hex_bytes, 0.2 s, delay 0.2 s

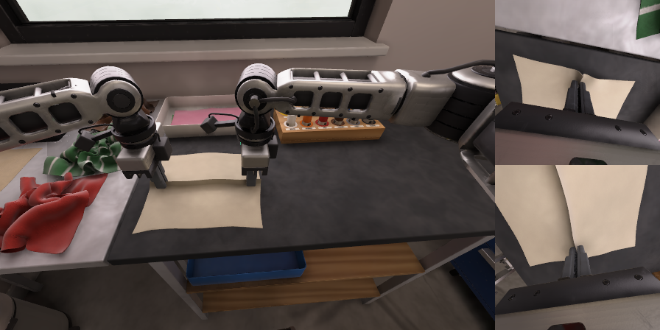R 8 347 301, -3 100 0, -4 0 100, 3. L -194 348 295, 2 100 0, -3 0 100, 2. Base. Head -8 45. Camera 367, 0 71 71, 100 0 0

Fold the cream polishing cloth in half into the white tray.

8087FF71C800800800F897F680071C800800800F8C800800800800800
